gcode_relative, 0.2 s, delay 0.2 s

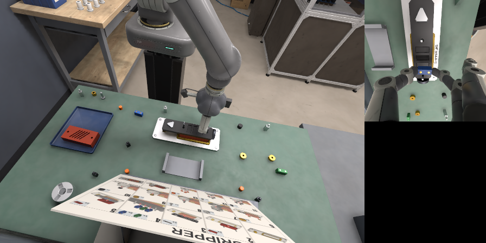R 362 291 95, 0 -1 -100, -100 0 0, 30, tips 0 -29 175, 30 101 174, 0 24 177, -30 94 176. Base. Camera 783 260 641, -59 -7 -80, -24 97 9

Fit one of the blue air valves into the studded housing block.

G91 G1 X0.0 Y0.0 Z0.0 A0.0 B0.0 C0.0 S15.1
